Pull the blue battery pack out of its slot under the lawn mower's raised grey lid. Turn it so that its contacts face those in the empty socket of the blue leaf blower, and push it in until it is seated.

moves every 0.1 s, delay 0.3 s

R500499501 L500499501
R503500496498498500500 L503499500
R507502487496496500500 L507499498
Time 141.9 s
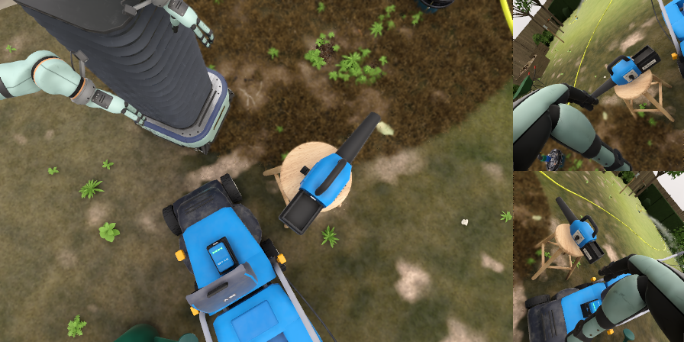C580 R405698328500600500592500461080t513490603i518589604m503590605e316632315 L451684376500600500408500540080t513510603i518411604m503411605e472652446

R511506477494493500500 L510499497
R515509470492490499500 L510499496
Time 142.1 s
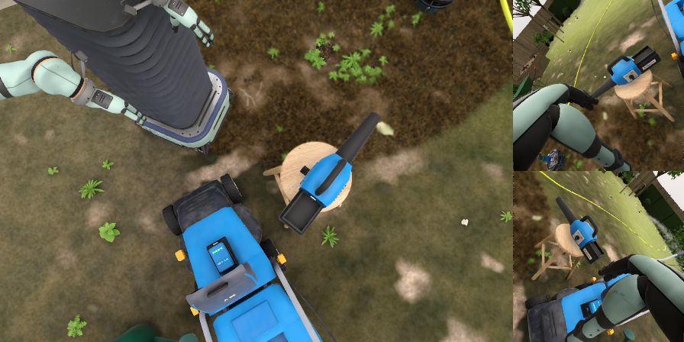C580 R405698327500600499592500462080t513490603i518589604m503590605e317632314 L452684376500600500408500540080t513510603i518411604m503411605e472653446

R518509465490488499500 L513499495
R520510461489487500500 L516499494
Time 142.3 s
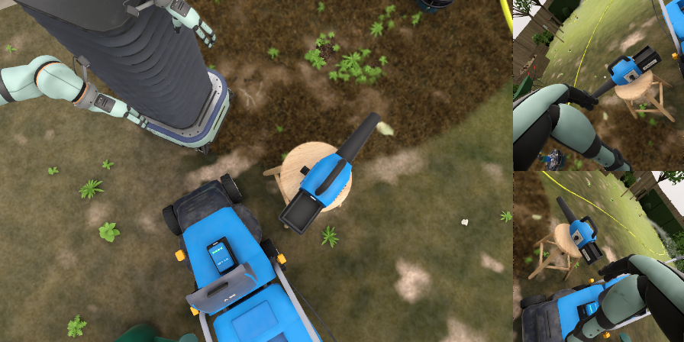C580 R408700322500600495594498466080t513490603i518589604m503590605e319632310 L454684375500600500408500540080t513510603i518411604m503411605e472653446

R520511460489486500500 L518499494
R519511460489486499500 L518499494
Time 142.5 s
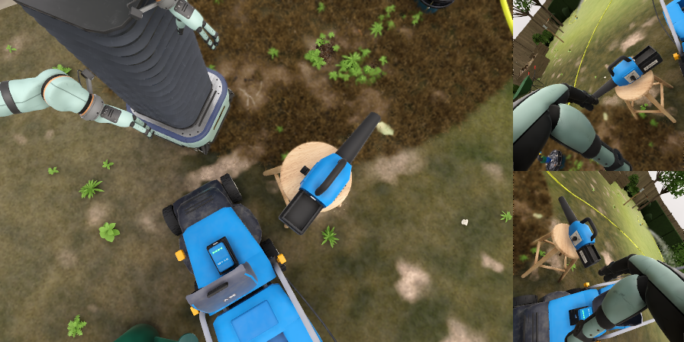C580 R411702316501599490596496473080t513490603i518589604m503590605e321631308 L455684374500600501408500540080t513510603i518411604m503411605e471653447

R519510460489487499500 L519498493
R519510461489487499500 L520498492
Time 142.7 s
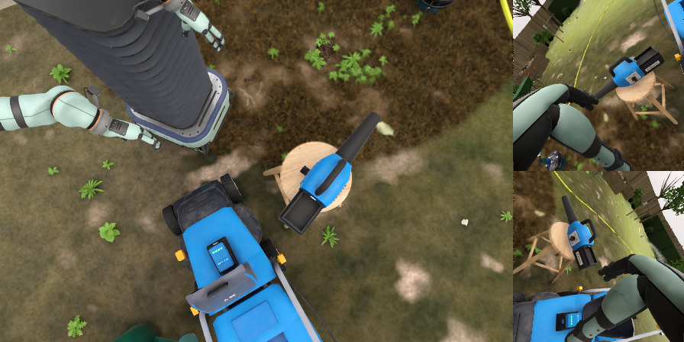C580 R416705304503598480599494486080t513490603i518589604m503590605e329629300 L460684372500600501408500540080t513510603i518411604m503411605e471654448

R519511461489486499500 L521499492
R519511460489487500500 L520499492
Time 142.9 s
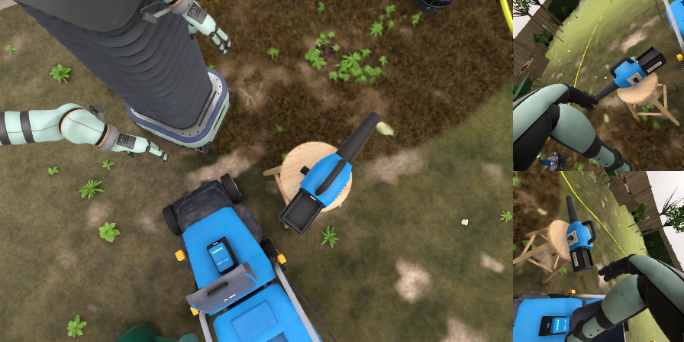C580 R420707297506596474600493495080t513490603i518589604m503590605e331628298 L463684371500600501408499540080t513510603i518411604m503411605e471654448

R519511460489487500500 L519498493
R519511460489487499500 L517498494
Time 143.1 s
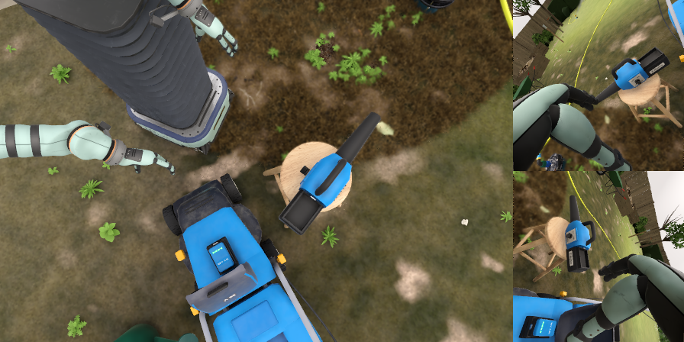C580 R424710288509594467600492506080t513490603i518589604m503590605e336628295 L468684368500600501408499540080t513510603i518411604m503411605e471654448

R518511461489487499500 L515499495
R518511461489486499500 L515499495
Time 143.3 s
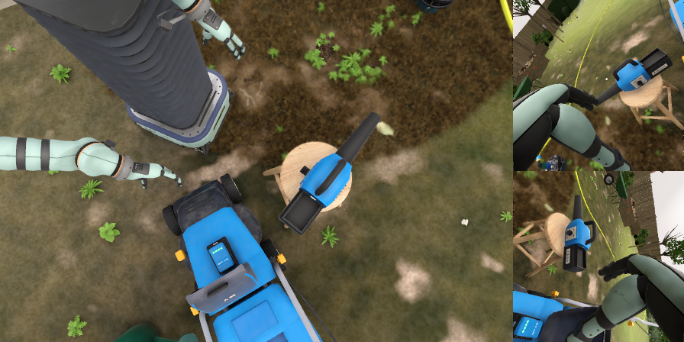C580 R430714276514590459598493519080t513490603i518589604m503590605e344629291 L474684366500600501408499540080t513510603i518411604m503411605e470654447

R517509463490487500500 L513498496
R515508467491489500500 L509498497
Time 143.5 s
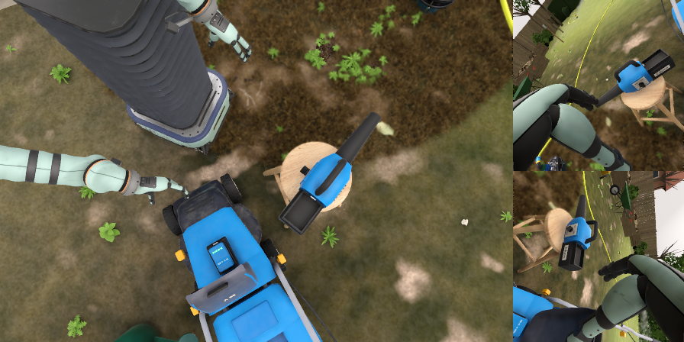C580 R433716269518587455596494527080t513490603i518589604m503590605e347630291 L476684365500600501408499540080t513510603i518411604m503411605e470654447

R512507474492492500500 L507498498
R508504481494494500500 L506498498
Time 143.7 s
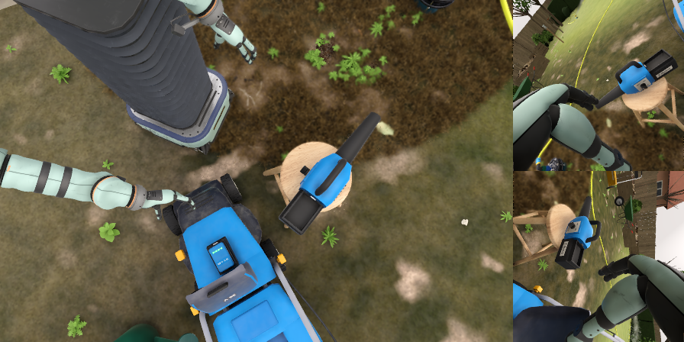C580 R438719258525583450592497540080t513490603i518589604m503590605e357633289 L480684363500600501408500540080t513510603i518411604m503411605e470654446

R504501489 L504499499
hold
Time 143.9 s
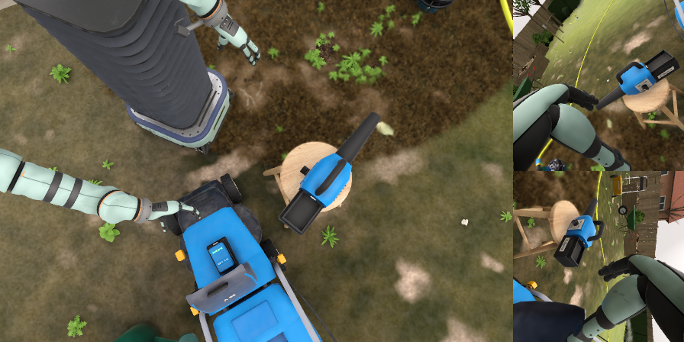C580 R441721253528580447589498545080t513490603i518589604m503590605e360635289 L482684363500600501408499540080t513510603i518411604m503411605e470654445

R499498501499500500500
hold
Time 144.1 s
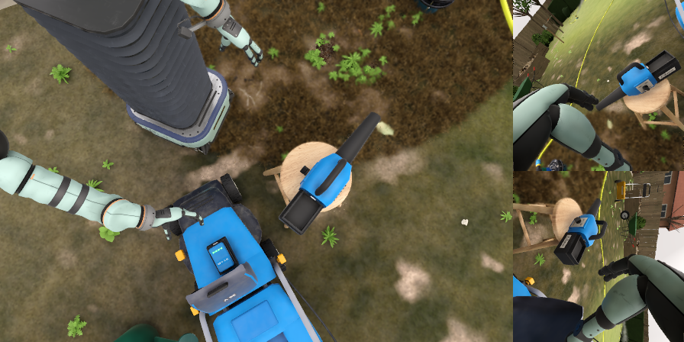C580 R443722249530578446587500549080t513490603i518589604m503590605e364637290 L483684362500600500408500540080t513510603i518411604m503411605e471653445

R500498501
hold
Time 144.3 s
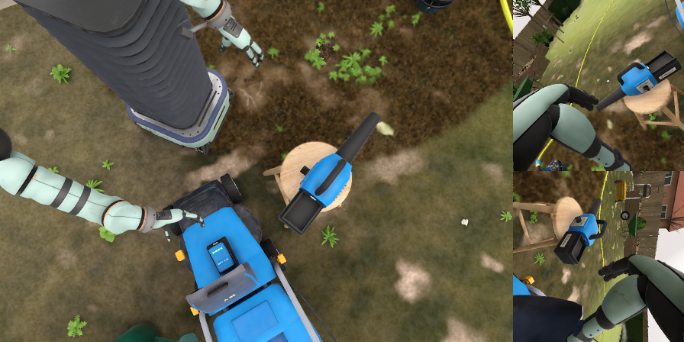C580 R443722249530578445587500549080t513490603i518589604m503590605e365637290 L483684362500600500408500540080t513510603i518411604m503411605e470653445

L500498502
L499497502
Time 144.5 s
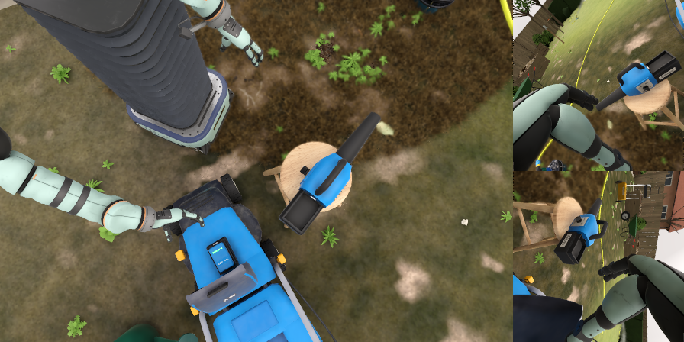C580 R443722249531578445587500549080t513490603i518589604m503590605e365637290 L483684362500600500408500540080t513510603i518411604m503411605e470653445

L499497502
hold
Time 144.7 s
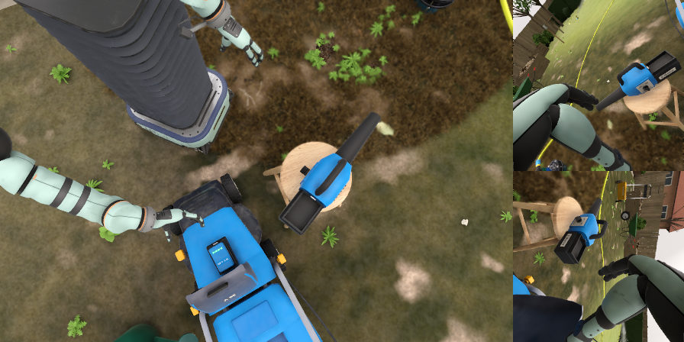C580 R443722249530578445587501549080t513490603i518589604m503590605e365637290 L483684362500600500408500540080t513510603i518411604m503411605e471653445

hold
hold
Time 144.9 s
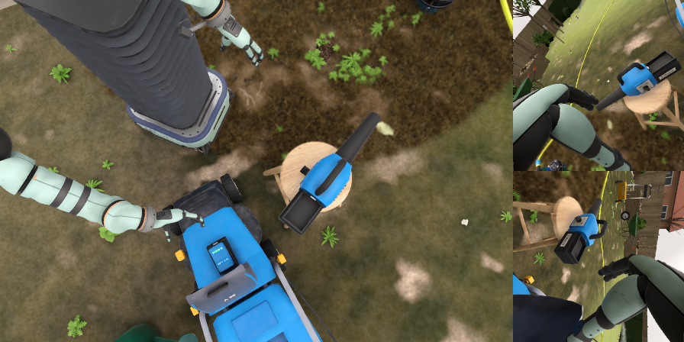C580 R443722249530578445587501549080t513490603i518589604m503590605e365637290 L483684362500600500408500540080t513510603i518411604m503411605e471653445

R499500501 L500501501
R499504501e500509501 L500505501e500507499
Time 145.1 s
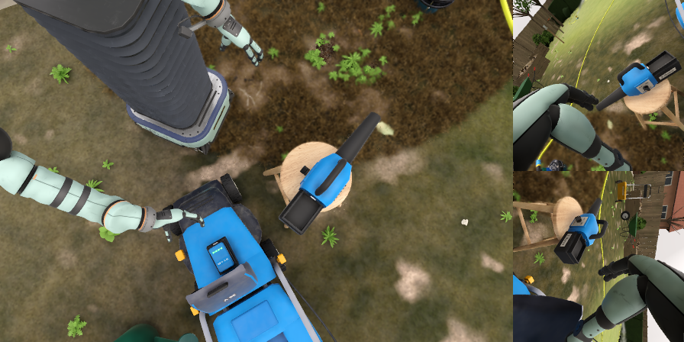C580 R443722249530578445587500549080t513490603i518589604m503590605e365637290 L483684362500600500408500540080t513510603i518411604m503411605e471653445

R500508502e499512500 L499508502e501512499
R500512502e500514499 L499511502e502515499
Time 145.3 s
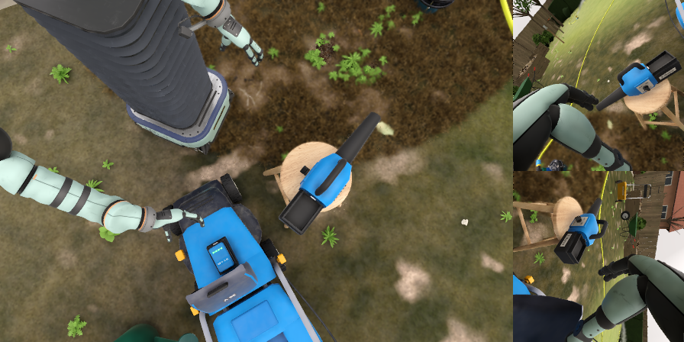C580 R443722249530578445587500549080t513490603i518589604m503590605e365638290 L483684362500600500408500540080t513510603i518411604m503411605e471653445

R500514501e500516498 L500514501e503517498
R499518501e500520498 L500518501e503521498
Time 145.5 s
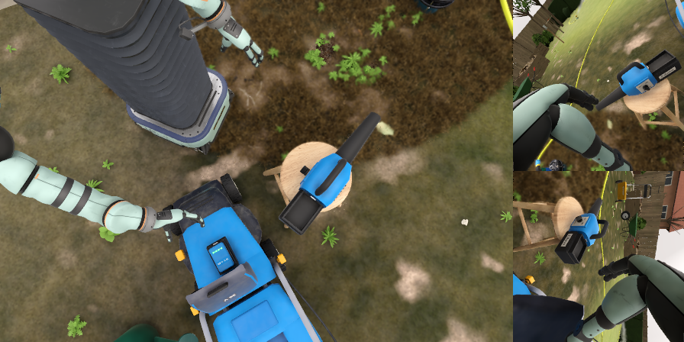C580 R443724249530578445587501549080t513490603i518589604m503590605e365639290 L483686362500600500408500540080t513510603i518411604m503411605e470654445

R499521501e500522499 L500521501e503524498
R499522501e502524500 L500523501e502525499
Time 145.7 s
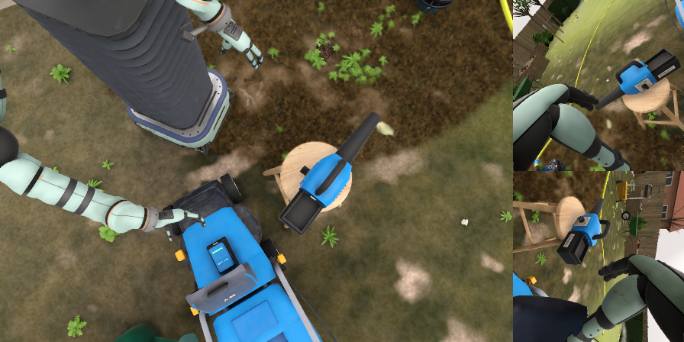C580 R443728249530578445587501549080t513490603i518589604m503590605e365644290 L483690362500600500408500540080t513510603i518411604m503411605e471660445

R499522501e502524500 L499524501e501524499
R500519501500500500500e501521499 L499520501e503522498
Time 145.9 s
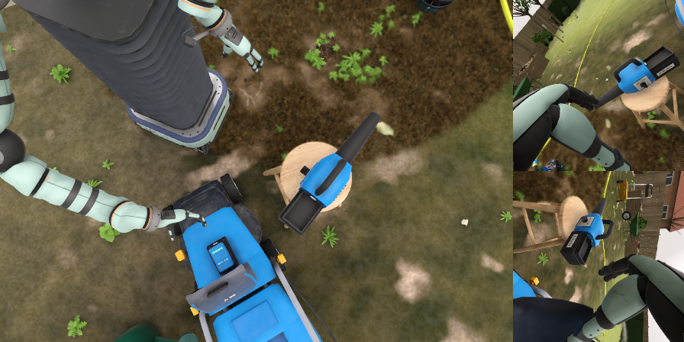C580 R443734249530578445587501549080t513490603i518589604m503590605e365649290 L483695362500600500408500540080t513510603i518411604m503411605e472665445

R500519501e501521499 L499519501500500500500e504522498
R499519501e501521498 L499520502e504523498
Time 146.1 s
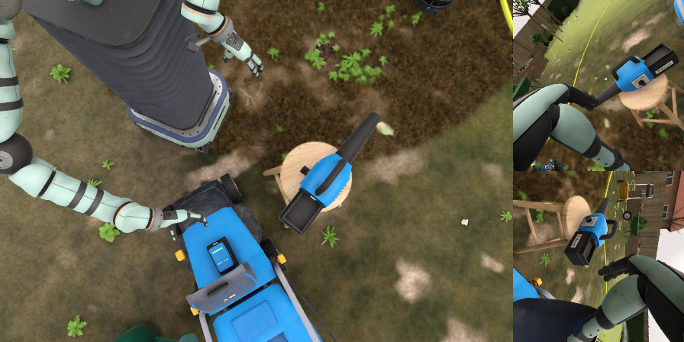C580 R442739249530578445587501549080t513490603i518589604m503590605e365654290 L483701362500600500408500540080t513510603i518411604m503411605e472671445

R499519501e500521498 L500520502e505523498
R499517501e499520497 L500518501e506522498
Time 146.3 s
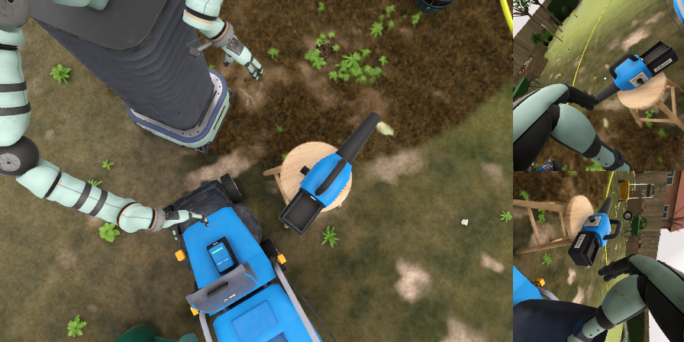C580 R442744249530578445587501549080t513490603i518589604m503590605e365659289 L483706362500600500408500540080t513510603i518411604m503411605e473676445

R499518501500500500500e500520498 L500518501500500501500e506522497
R499518501e501520498 L499518501e506522497
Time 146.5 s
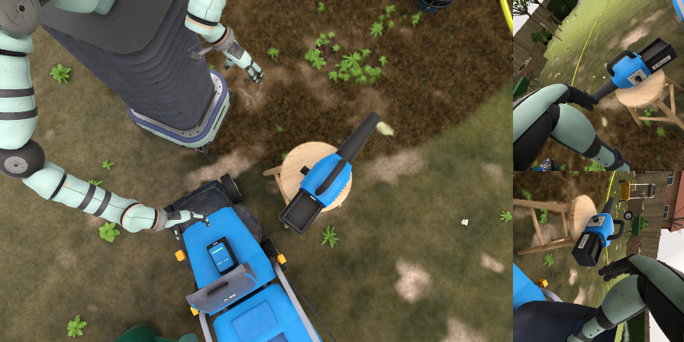C580 R442748249530578445587501549080t513490603i518589604m503590605e365661289 L483709362500600500408499540080t513510603i518411604m503411605e473678445

R500519501e501521498 L499519501e505523497
R500518501e501521498 L499519501e506523497
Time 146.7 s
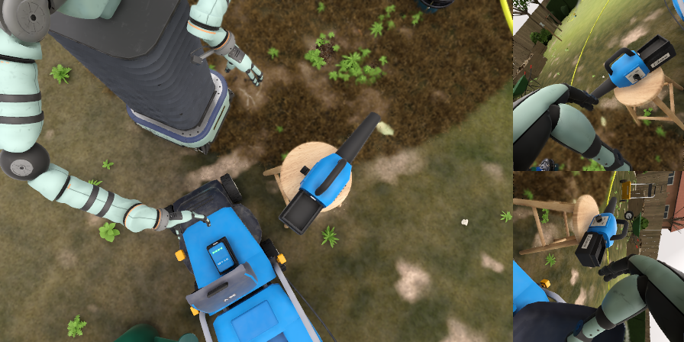C580 R442752249530578445587501549080t513490603i518589604m503590605e365665289 L483714362499600500408499540080t513510603i518411604m503411605e474683444

R499517501e500520497 L500518501e508522497
R499519501500500500500e500521498 L500520501e507523497
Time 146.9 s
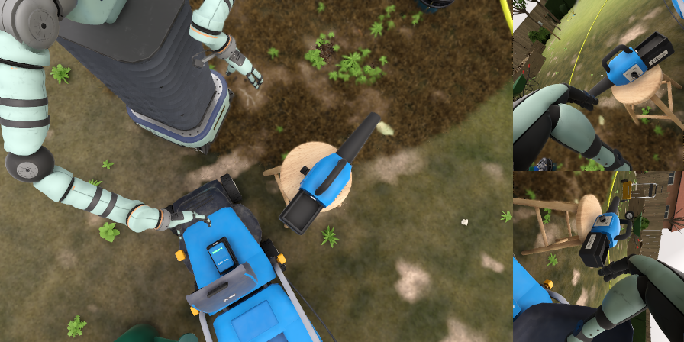C580 R442757249530578445587501549080t513490603i518589604m503590605e365670288 L483718362499600501408499540080t513510603i518411604m503411605e476688444

R499520501e501522498 L499520501e507524497
R500518501e500520497 L499518501e508523496
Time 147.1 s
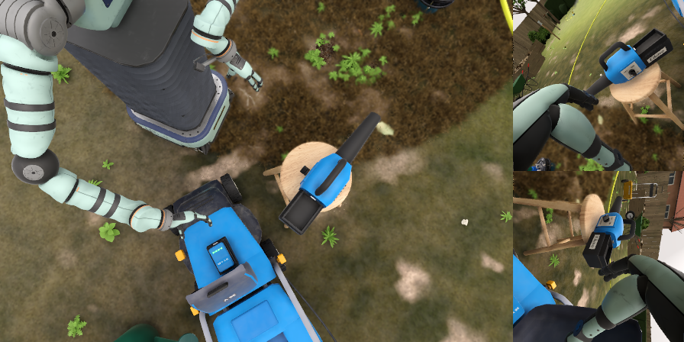C580 R442761249530578445587501549080t513490603i518589604m503590605e365674288 L483723362499600501408499540080t513510603i518411604m503411605e477694443

R499519501e500521498 L500520501e509523496
R500519501e500521498 L500520501e509523496
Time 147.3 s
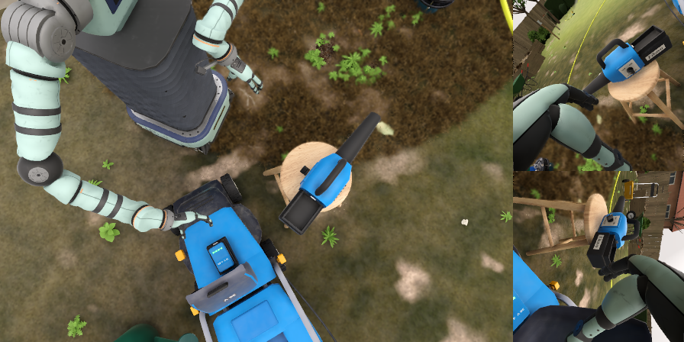C580 R442766249530578446587501549080t513490603i518589604m503590605e364679287 L483728362499600501408499540080t513510603i518411604m503411605e479699443

R500518501e500520497 L500517501e510522495
R499519501e500521498 L499519501e510523495
